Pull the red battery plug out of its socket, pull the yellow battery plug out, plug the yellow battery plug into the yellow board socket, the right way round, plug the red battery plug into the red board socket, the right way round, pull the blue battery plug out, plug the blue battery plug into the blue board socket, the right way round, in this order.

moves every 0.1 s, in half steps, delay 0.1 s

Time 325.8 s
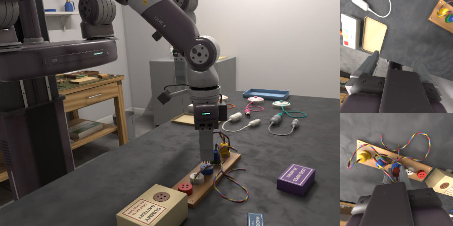C517 R517572398501600500494500400021e464472413 L512543467500600500461500408094e481426488

R500468500
R500476500
R498486501
hold
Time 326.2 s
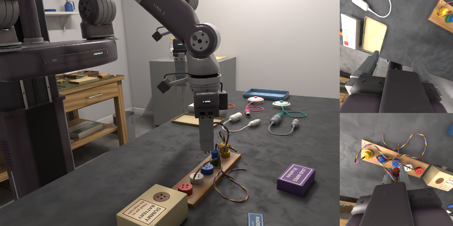C517 R517566398501600500494500400021e463468414 L512543467499600500461500408094e481426488

hold
hold
R496492498500476500500
R492484493500452500500
R483482487500432500500
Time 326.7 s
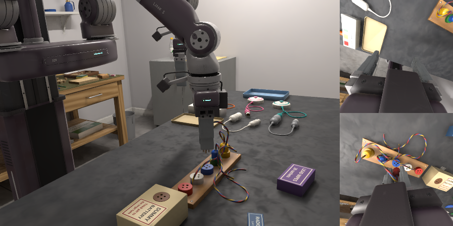C517 R517566397500600500502500400021e463467414 L512543467499600500461500408094e481426488

R477484484500418500500
R475488480500410500500
R472494477500406500500
R472496477500406500500
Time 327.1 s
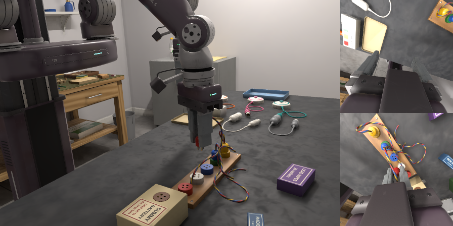C517 R513563394501600501557500418021e461462411 L512543467499600500461500408094e481426488

R472496477500406500500
R472498477500406500500
R472500477499406498500
R474504478499408498500
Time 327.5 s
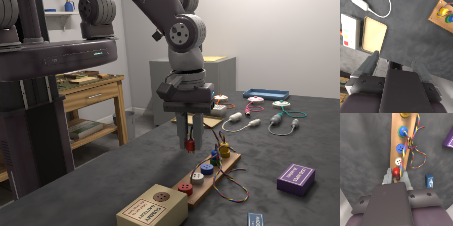C517 R507562389500600502597500476021e458460408 L512543467499600500461500408094e481426488

R476508479499408498500
R476514479501406497500
R478520483501410497500
R481530488499436498500
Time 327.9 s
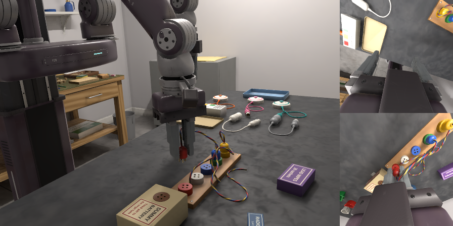C517 R502565384500600502589499545021e456459404 L512543467499600500461500408094e481426488

R486536492499464498500
R493534495500484500500
R496526498500494500500
R497512499
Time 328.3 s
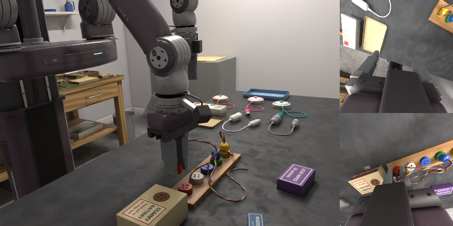C517 R499572382500600503569498572021e456465402 L512543467500600500461500408094e481426488

hold
hold
hold
R508498493
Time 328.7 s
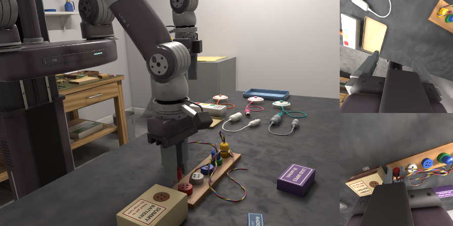C517 R499574381500600503569498573021e457466401 L512543467500600500461500408094e481426488

R517498485502500499500
R517498485
R513498490
R507500496
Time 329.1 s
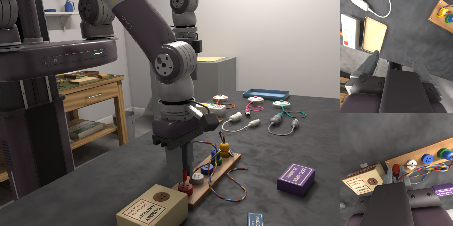C517 R502574379500600504569497573021e457469400 L512543467499600500461500408094e481426488

R502502499
R498506501500496500500
R498508501499494498500
R498506501499506498500
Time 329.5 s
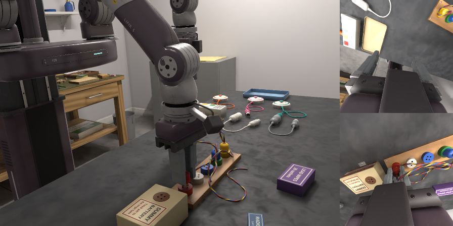C517 R503575378500600504568497573021e458471400 L512543467500600500461500408094e481426488

R498504501500516500500
R498506501501508502500
R498506501500494500500
hold
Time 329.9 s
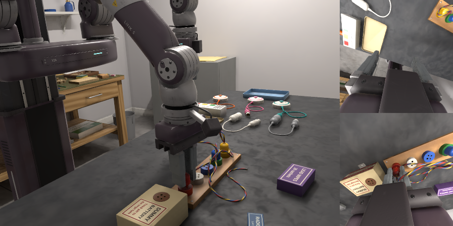C517 R503576378501600503571497570021e458472400 L512543467500600500461500408094e481426488

R498504501500496500500
hold
hold
R498510501
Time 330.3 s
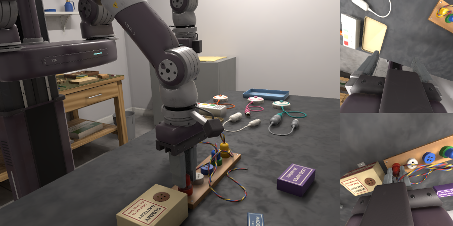C517 R503576378500600503569497573021e458472400 L512543467500600500461500408094e481427488

R498516501
R498520501
R498522501
R498520501
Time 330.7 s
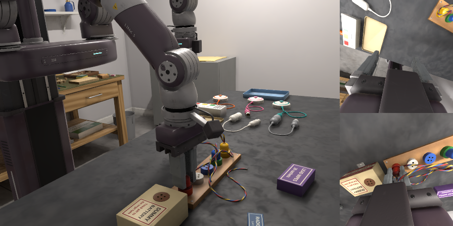C517 R503577378501600503569497573021e458473400 L511543468500600500461500408094e481427488

R498514501
R498506501
R498496501
hold
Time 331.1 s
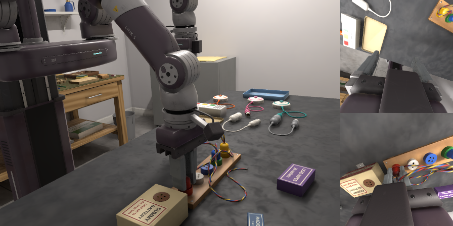C517 R503578378500600503569498573021e458474400 L512543467500600500461500408094e481427488

R498494501
hold
hold
R498494501500500500515
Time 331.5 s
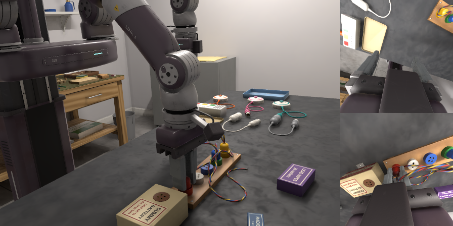C517 R503578378500600503569497573021e458473400 L512543467500600500461500408094e481426488

hold
hold
hold
hold
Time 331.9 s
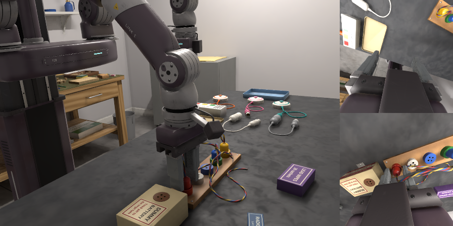C517 R503577378500600503569497573036e458473400 L512543467500600500461500408094e481426488

hold
R498476501
R498450501
R497428502499500498500
R499414503497504499520
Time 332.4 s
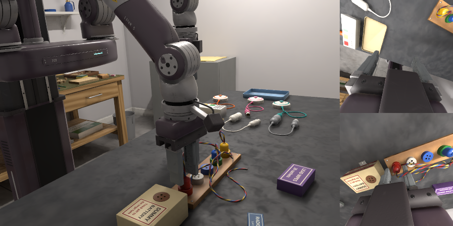C517 R503572378501600503569497573036e457468400 L512543467499600500461500408094e481426488

R501408506498516501500
R509414516501532502500
R525438539501552502500
R541466562501566502500
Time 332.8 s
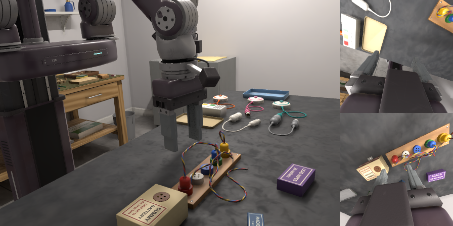C517 R504554380502600502577498564056e454454403 L512543467499600500461500408094e481426488

R550488573501570502500
R552498576501570502500
R551500575500568500500
R547502572500564500500
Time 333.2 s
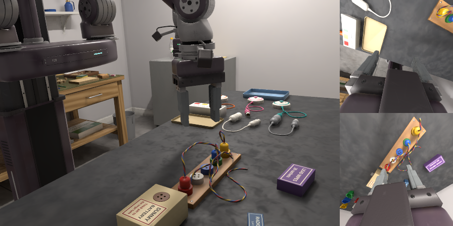C517 R515550394501600501599499517056e459455412 L512543467499600500461500408094e481426488

R537502559499554498500
R525502543499540498500
R513500522502520499500
R501498506502506499500
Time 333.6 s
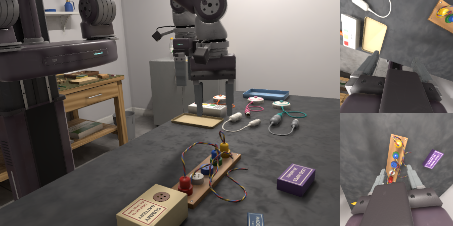C517 R524550407501600499597499477056e463460420 L512543467500600500461500408094e481426488

hold
R497498499
R498500501500496500484
R498510501500478500500
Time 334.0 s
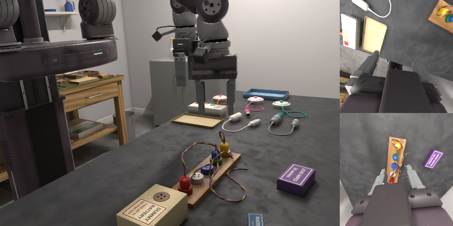C517 R524550408501600500597499474056e464460420 L512543467499600500461500408094e481426488

R497524499500462500500
R496546500500468500500
R496564500500484500484
R497574499500494500500
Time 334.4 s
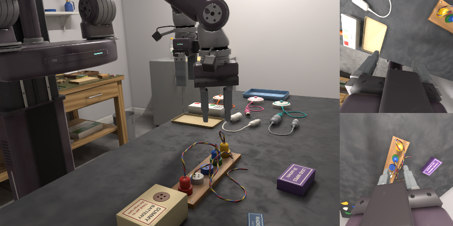C517 R524556408501600500600499494040e465464420 L512543467499600500461500408094e481426488

R497574499
R496566500500500500500
R498554501
R498536501
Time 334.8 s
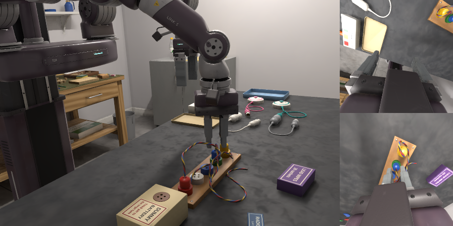C517 R524572408500600500600500497024e467477419 L512543467500600500461500408094e481426488

R498522501
R498510501
hold
hold
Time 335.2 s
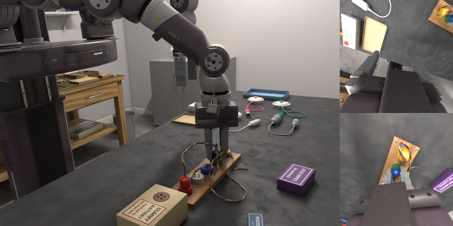C517 R524578408500600500600500496024e467483419 L512543467500600500461500408094e481426488

R497498499
R497498499500500500476
hold
hold
hold
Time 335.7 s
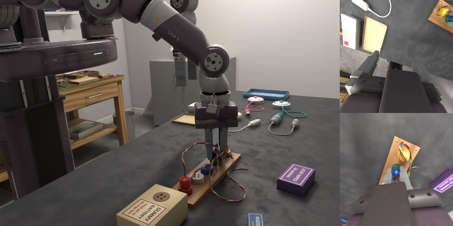C517 R524578408500600500600500496021e467483419 L512543467499600500461500408094e481426488

hold
R498492501
R498486501
R498476501
R498466501
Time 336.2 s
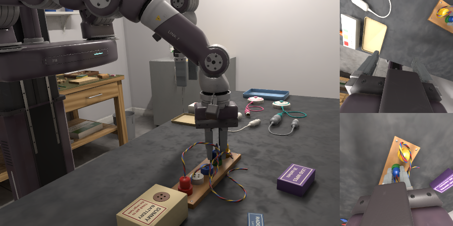C517 R524578408500600500600500496021e467482419 L512543467499600500461500408094e481426488

R498456501
R498456501
R496466500
R497472499
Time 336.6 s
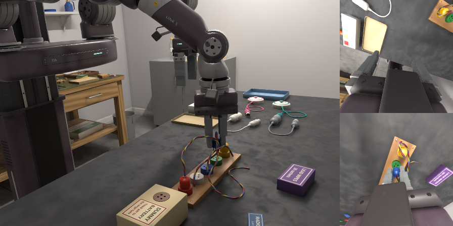C517 R524570408500600500600500496021e467476419 L511543467500600500461500408094e481426488

R497482499
hold
hold
hold
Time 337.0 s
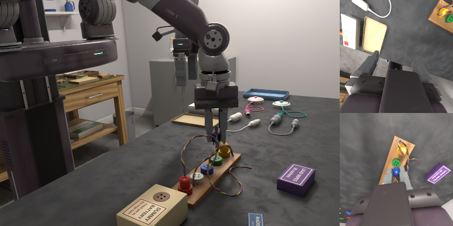C517 R524567408500600500600500496021e466472419 L512543467499600500461500408094e481426488

R488500500500524500500
R479502500500550500500
R471502498500570500500
R466504494500584500500
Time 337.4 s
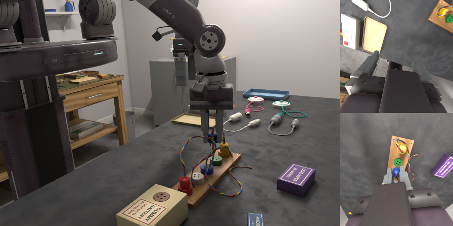C517 R521567408500600500596500471021e466471419 L512543467499600500461500408094e481426488

R465506488500592500500
R467510482500596500500
R475512477500596500500
R485512474500596500500
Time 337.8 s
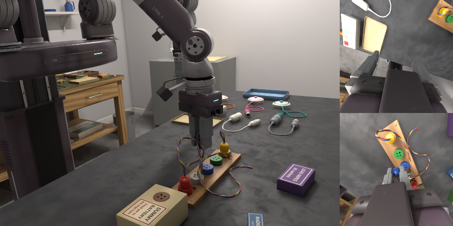C517 R514570405501600500554499416021e464466418 L512543467499600500461500408094e481426488

R498514473502596499500
R512514477502592499500
R522512482500572500500
R528508484499548498500
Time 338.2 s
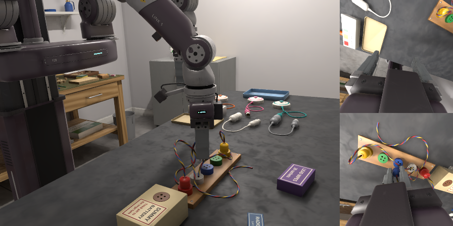C517 R516573399500600500488500401021e464470414 L512543467500600500461500408094e481426488

R528506488499526498500
R523504491
R511502496
hold
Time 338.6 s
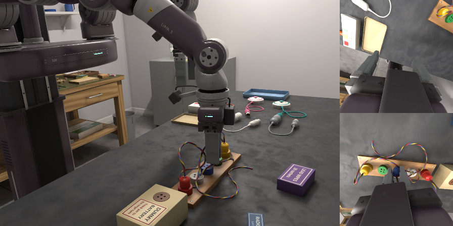C517 R521575397500600499471499404021e465479413 L512543467500600500461500408094e481426488

hold
hold
hold
R488498503499502498500
R478498506499504498500
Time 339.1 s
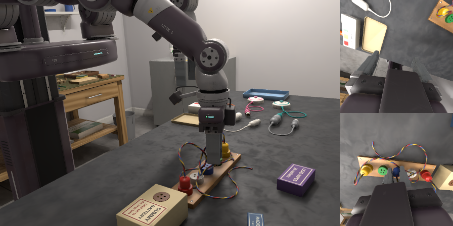C517 R521575397501600499471499404021e465479413 L512543467499600500461500408094e481426488

R475496505
R480498505
R488500503
R494502501
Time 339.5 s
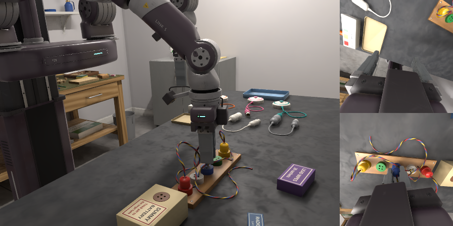C517 R517575398502600499470499405021e464474414 L512543467499600500461500408094e481426488

R499504498500496500500
R500508500500494500500
R498508501500506500500
R497508499499516498500
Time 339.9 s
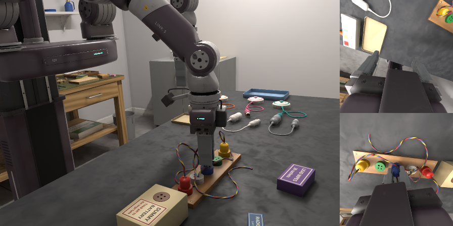C517 R517576398501600499472499404021e464475414 L512543467499600500461500408094e481426488

R497506499499508498500
R497506499500494500500
R497506499500492500500
hold
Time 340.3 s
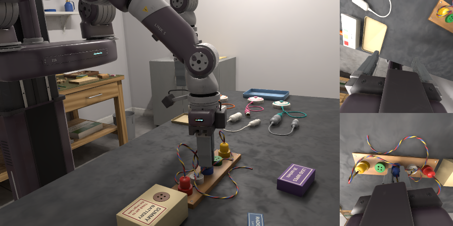C517 R517577398501600499468499405021e464476414 L512543467499600500461500408094e481427488

hold
R498510501
R498518501
R497520499
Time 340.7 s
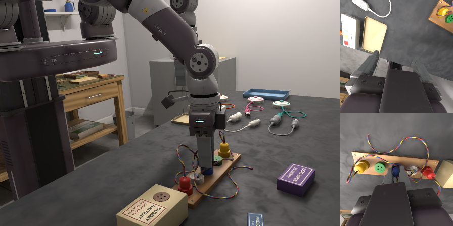C517 R517577398501600499470499405021e464476414 L512543467500600500461500408094e481427488

R497522499
R497518499
hold
R497508499
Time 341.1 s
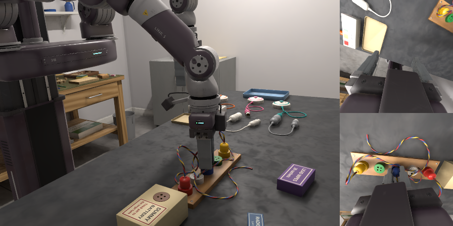C517 R517578398502600498470499405021e464478414 L511543468500600500461500408094e481427488

R497500499
R497498499
hold
hold
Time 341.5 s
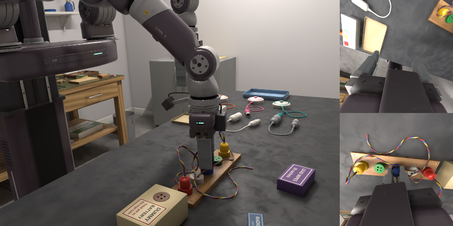C517 R517578398501600499470499405021e464477414 L512543467499600500461500408094e481427488

hold
R498504501
R498510501
R498514501
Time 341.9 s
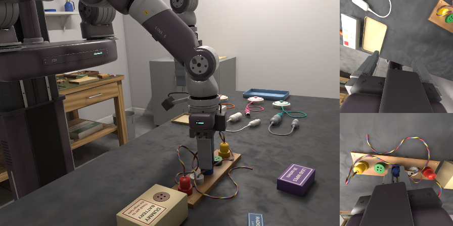C517 R517578398501600498469499405021e464477414 L512543467500600500461500408094e481426488

R498518501
hold
hold
R497508499
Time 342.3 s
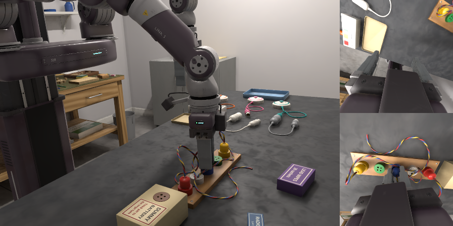C517 R517578398502600498469499405021e465478414 L511543468500600500461500408094e481427488

R497498499
R498496501
hold
hold
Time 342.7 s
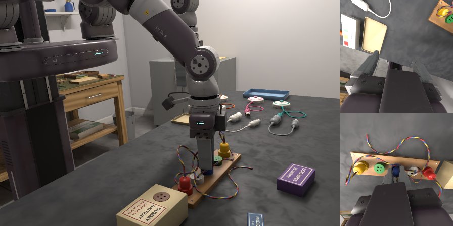C517 R517578398501600499469499405021e464477414 L512543467499600500461500408094e481427488

hold
R498496501500500500515
hold
hold
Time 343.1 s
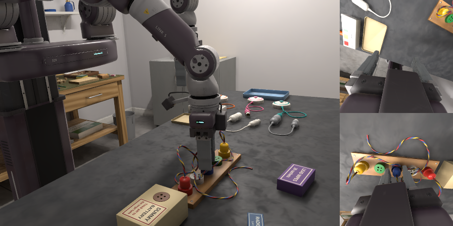C517 R517578398501600498469499405036e464477414 L512543467500600500461500408094e481426488

hold
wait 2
R497474499
R497450499
R497428502503500501500
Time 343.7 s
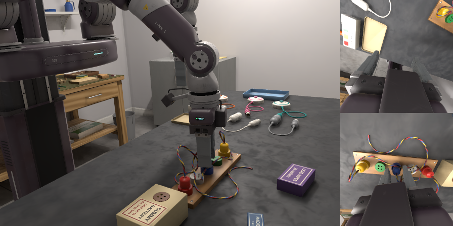C517 R517574398501600498470499405036e464475414 L512543467499600500461500408094e481426488

R497414502
R498408501
R498414501501500502540
R498432501501500502540
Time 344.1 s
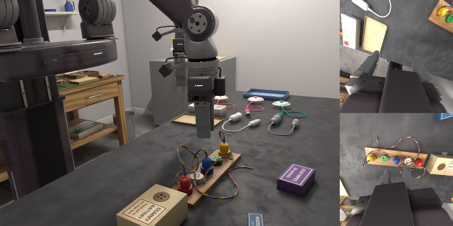C517 R517556398502600499470500405036e462461414 L512543467499600500461500408094e481426488

R498452501501500502540
R498472501501500502520
hold
hold
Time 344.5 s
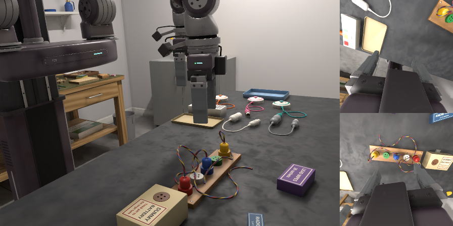C517 R517548398501600500470500405094e460454415 L512543467499600500461500408094e481426488

hold
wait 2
R497510499500478500460
R496524498500456500460
R496546498500464500461
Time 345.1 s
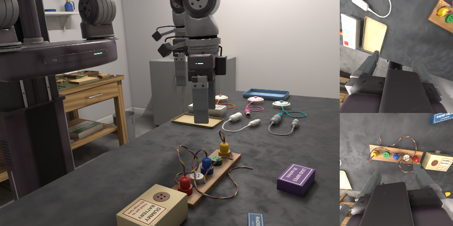C517 R517549398500600500476500403077e460455415 L512543467500600500461500408094e481426488

R497568499500480500470
R498580501
R498580501
R498570501
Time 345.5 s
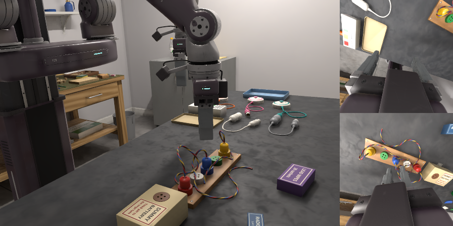C517 R517562397500600501495501400024e463465413 L512543467500600500461500408094e481426488

R498558501
R498540501499500498500
R496526500
R497512499
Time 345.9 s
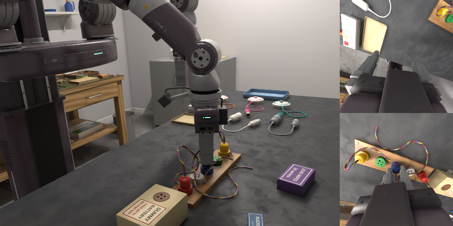C517 R517575397500600500495500400024e464475413 L512543467500600500461500408094e481426488

hold
hold
R498498501499500498476
hold
